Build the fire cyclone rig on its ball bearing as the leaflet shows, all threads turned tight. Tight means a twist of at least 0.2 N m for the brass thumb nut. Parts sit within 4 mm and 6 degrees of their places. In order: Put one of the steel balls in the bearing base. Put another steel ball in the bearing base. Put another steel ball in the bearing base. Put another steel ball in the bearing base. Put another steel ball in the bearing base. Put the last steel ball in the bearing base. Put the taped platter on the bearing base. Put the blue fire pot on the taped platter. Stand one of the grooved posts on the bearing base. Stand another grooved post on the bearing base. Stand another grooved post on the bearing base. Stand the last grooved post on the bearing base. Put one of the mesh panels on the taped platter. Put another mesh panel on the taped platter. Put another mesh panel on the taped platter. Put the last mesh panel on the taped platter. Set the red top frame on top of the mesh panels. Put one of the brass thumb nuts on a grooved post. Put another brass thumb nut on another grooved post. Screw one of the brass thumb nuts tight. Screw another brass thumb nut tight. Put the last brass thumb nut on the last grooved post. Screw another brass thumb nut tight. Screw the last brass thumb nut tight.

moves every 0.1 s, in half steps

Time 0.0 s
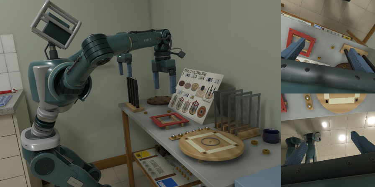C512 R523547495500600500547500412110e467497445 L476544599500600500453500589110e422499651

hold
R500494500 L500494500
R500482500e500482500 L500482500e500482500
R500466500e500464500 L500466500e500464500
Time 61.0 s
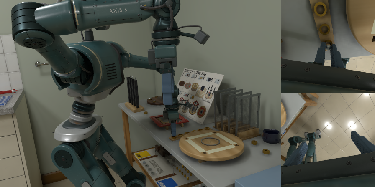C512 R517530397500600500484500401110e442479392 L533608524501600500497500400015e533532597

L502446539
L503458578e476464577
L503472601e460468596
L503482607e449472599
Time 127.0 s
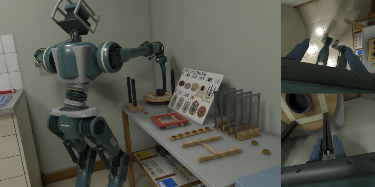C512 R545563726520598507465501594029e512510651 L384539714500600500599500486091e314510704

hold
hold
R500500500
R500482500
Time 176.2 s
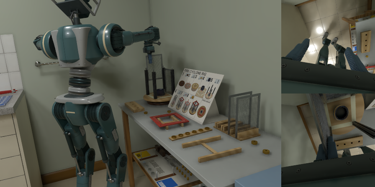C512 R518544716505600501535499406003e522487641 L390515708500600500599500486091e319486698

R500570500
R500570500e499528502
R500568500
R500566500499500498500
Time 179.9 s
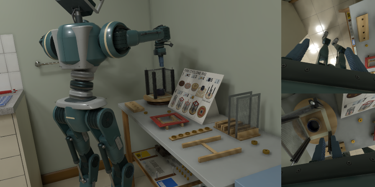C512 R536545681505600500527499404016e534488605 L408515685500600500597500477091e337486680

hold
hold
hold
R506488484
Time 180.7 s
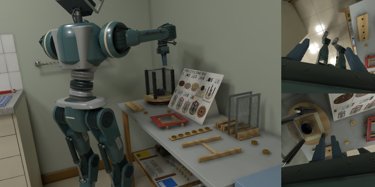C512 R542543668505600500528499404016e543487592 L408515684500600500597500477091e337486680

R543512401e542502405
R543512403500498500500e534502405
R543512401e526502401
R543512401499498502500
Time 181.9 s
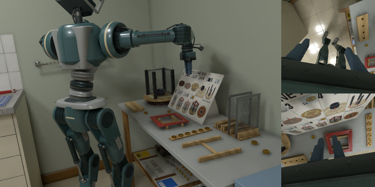C512 R572550603503600500531499405022e549491531 L409515684500600500597500477091e337486680

R543512403501498502500
R543512403499498502500
R543512401
R543512401
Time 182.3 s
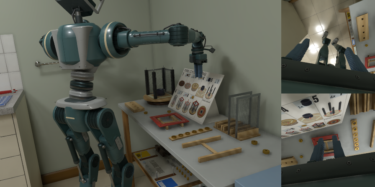C512 R581552582502600500533499405022e542491517 L409515684500600500597500477091e337486680

R543512403500498500503
R545510402
R545510400e476504467 Le498500501
R543512403498498501500e480504474
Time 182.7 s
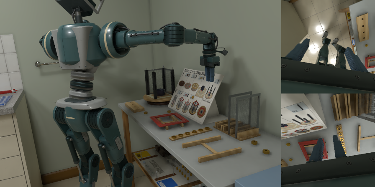C512 R591555560501600500533499406025e536491507 L408515684500600500597500477091e337486680

R543512403e485502483
R543512401e488502487
R543512403500498500500e493504491
R542512405
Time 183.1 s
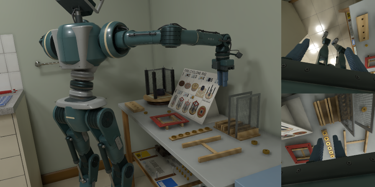C512 R600557538500600499535499406025e534492504 L408515684500600500597500477091e337486680

R538512415
R526520445
R513528473
R506520490
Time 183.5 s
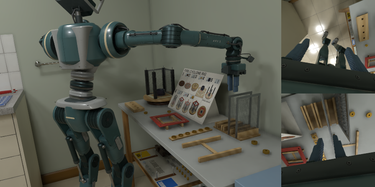C512 R606562525500600499535499406025e535492506 L409515684500600500597500477091e337486680

hold
hold
hold
hold
R503524503501498502500
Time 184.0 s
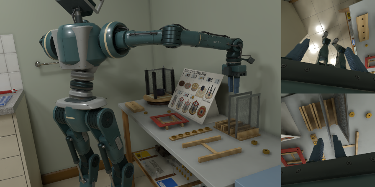C512 R606562525500600499535499406025e535492506 L409515684500600500597500477091e337486680

R507548504
R507560502498498501500
R504562501
R502558499
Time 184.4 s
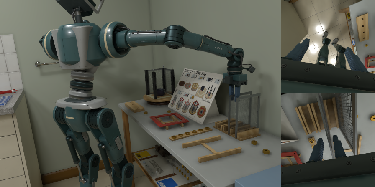C512 R608575525499600498537499407025e539493511 L409515684500600500597500477091e337486680

R500548500
R500528500
R500508500
hold
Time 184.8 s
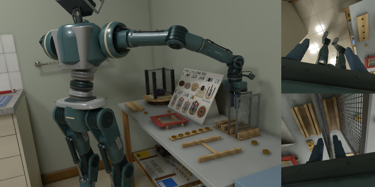C512 R608581525500600498537498407025e541493514 L409515684500600500597500477091e337486680

R500500500502500499475
R500500500
hold
hold
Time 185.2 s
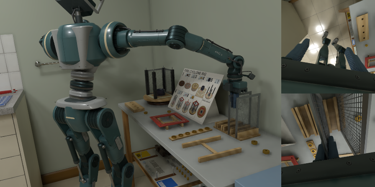C512 R608581525500600499537499407003e541493514 L409515684500600500597500477091e337486680

hold
hold
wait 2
R500472500
R500442500
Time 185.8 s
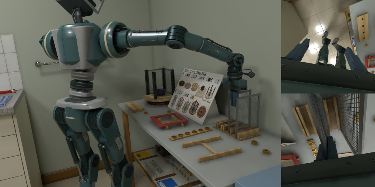C512 R608577525500600499537499407003e540493513 L409515684500600500597500477091e337486680

R496416499
R487402497
R460408492e451500445
R430424488e435506431
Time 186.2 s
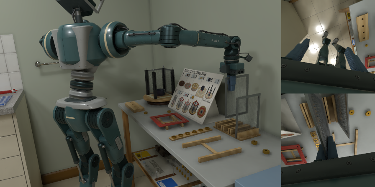C512 R602558524500600499537499407003e533492503 L409515684500600500597500477091e337486680

R411440487500498500500e424502430
R403450494
R404460521
R412470549
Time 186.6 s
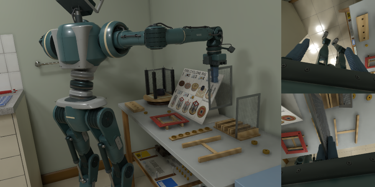C512 R582547526501600499537498407003e517491490 L408515684500600500597500477091e337486680

R428482578
R446494596e515502508
R455500606e533504522
R459500607501500502500e541502528
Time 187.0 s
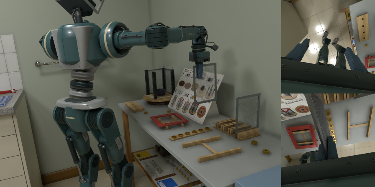C512 R570546546501600498537498407003e518491491 L409515684500600500597500477091e337486680

R461500604e547500535
R461500604e551500542
R461500604e555500547
R461500604
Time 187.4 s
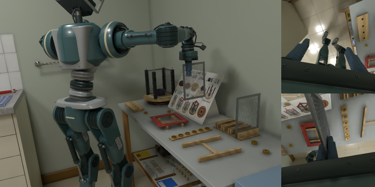C512 R562546569500600498537498407003e529491500 L409515684500600500597500477091e337486680

R462500602
R461498604
R463498604
R463500604
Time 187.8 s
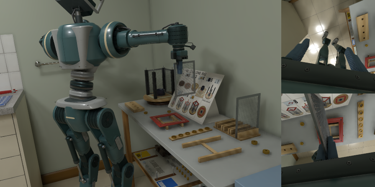C512 R553546592500600499537499407003e542491516 L409515684500600500597500477091e337486680

R463500604
R462498602
R463498604e533496605
R463496604500502500500e526494607
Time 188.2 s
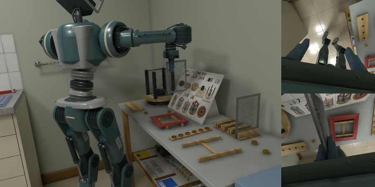C512 R545546615500600499537499407003e551491537 L409515684500600500597500477091e337486680

R464488603e517494607
R468478602e506492604
R474462599e499484600
R479448595
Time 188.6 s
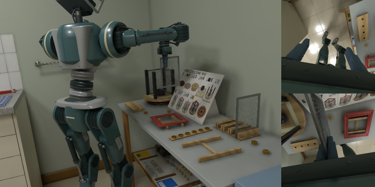C512 R538540637500600498536498407003e553489561 L409515684500600500597500477091e337486680

R485436587
R488428582
R491422579
R492420577
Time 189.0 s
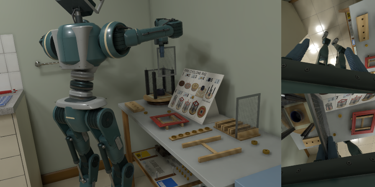C512 R536524655500600498536499407003e548483580 L409515684500600500597500477091e337486680

R492420577
R492422577
R492428581
R492444583
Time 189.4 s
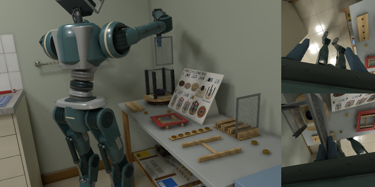C512 R534508673500600498536499407003e537474599 L409515684500600500597500477091e337486680

R493482572501502498500
R497518555
R502540529e484510519
R503542510
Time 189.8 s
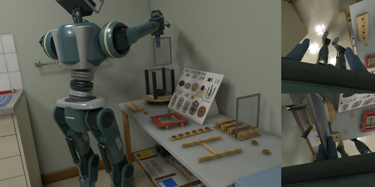C512 R533511682501600499536498407003e527473610 L409515684500600500597500477091e337486680

R502526499
hold
hold
hold
R498500499
